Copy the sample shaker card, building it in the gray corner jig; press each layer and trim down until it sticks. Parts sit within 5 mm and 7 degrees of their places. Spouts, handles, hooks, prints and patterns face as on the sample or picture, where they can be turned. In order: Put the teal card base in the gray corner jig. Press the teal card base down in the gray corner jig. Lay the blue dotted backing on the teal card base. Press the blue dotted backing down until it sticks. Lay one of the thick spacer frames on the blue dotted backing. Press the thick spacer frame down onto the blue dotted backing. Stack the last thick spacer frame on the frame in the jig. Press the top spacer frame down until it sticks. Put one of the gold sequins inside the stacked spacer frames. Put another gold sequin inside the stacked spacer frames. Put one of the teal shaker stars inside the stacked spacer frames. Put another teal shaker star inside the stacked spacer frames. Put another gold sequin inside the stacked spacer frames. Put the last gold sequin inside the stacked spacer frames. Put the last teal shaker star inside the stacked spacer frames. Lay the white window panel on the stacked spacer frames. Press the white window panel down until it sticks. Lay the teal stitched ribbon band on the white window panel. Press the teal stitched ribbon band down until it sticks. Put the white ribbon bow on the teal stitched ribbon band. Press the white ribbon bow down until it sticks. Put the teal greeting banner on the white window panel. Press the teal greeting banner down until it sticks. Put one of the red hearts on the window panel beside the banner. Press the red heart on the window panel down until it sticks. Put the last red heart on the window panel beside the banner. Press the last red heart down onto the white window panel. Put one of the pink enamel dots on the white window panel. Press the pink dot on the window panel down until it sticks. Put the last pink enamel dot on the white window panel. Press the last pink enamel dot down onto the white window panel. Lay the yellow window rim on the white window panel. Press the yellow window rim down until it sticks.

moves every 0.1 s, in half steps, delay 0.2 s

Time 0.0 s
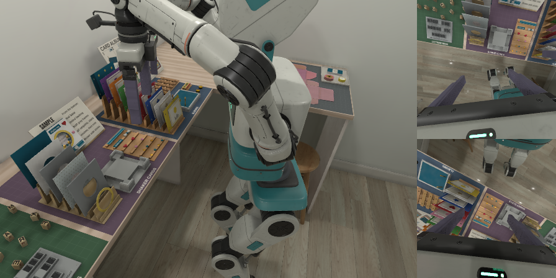C539 R453623479500600500500500400128e496569540 L460602405500600500500500600128e516556360

hold
B495500500
B484500500
B469500500
B455500499
B447500499
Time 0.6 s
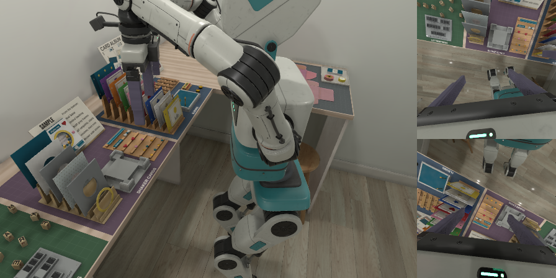C539 R457623479501600500500500400128e498569540 L463603405501600500500500600128e518556360

B445500500
B448500500
B456500500
B468500499
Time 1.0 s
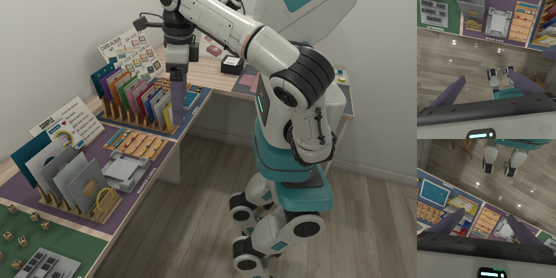C539 R481623479500600500500500400128e520569540 L487602405500600500500500600128e540556360

B484500500
B497500503
B502500511
B502500521
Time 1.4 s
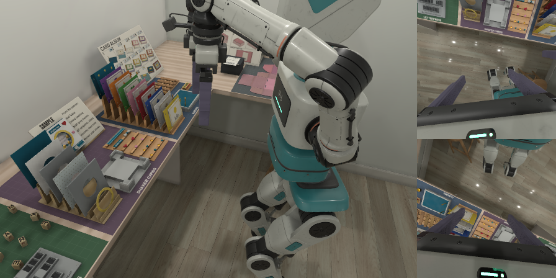C539 R493622479499600500500500400128e535569540 L500602405500600500500500600128e555556360

B500500533
B499500543
R500500498 L500500498 B499500551
B500500559
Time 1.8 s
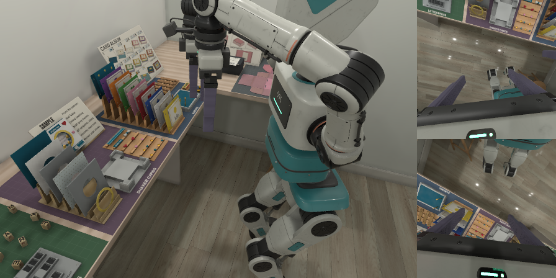C539 R490623471500600500507500400128e529569536 L502602398500600500492500600128e560556357

R500500498 L502500498 B500500566
B500500571
R500500498 B500500575
B500500578
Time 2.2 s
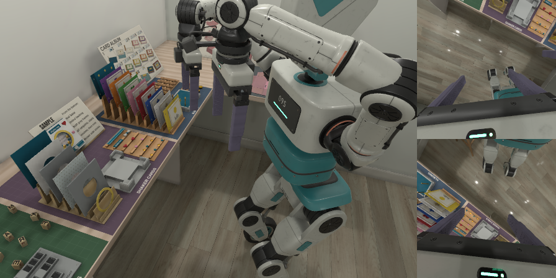C539 R488623450500600500526500403128e516569522 L514602381500600500474500597128e577556352

B500500578
B500500577
B500500575
L500500500 B500500572
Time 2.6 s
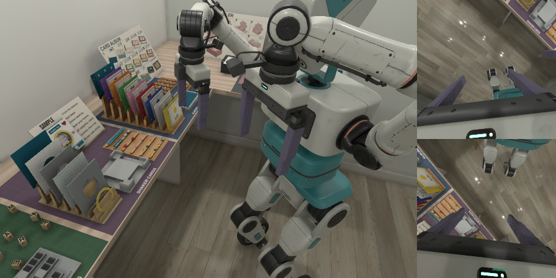C539 R492623424500600500548500412128e501569500 L533602363500600500452500588128e601556349

B500500566
B500500559
B500500552
B500500543
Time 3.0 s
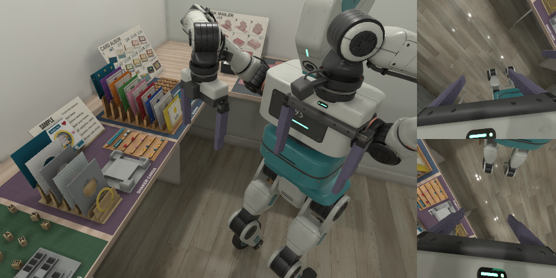C539 R500623402500600500566500425128e493569478 L554602351500600500434500575128e624556353

R500500502 B500500533
L498500502 B500500523
R498500502 B500500512
hold
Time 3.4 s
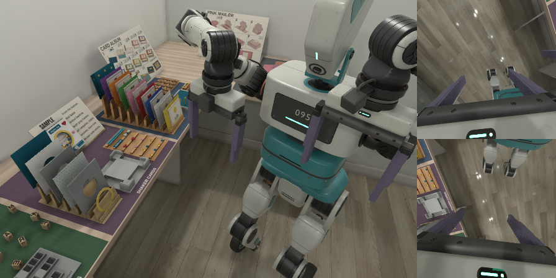C539 R507623391500600500574500433128e490569463 L567602346500600500426500567128e637556357

L498500500
hold
hold
hold
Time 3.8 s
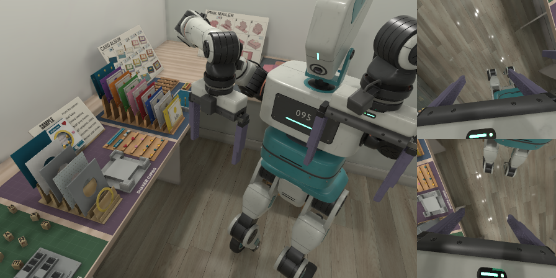C539 R507623390500600500575500434128e490569461 L567602346500600500425500566128e639556358

R489502507500510500500
R479506514500520500500
R470508520500526500500
R466510523500530500500
R464510525500534500500
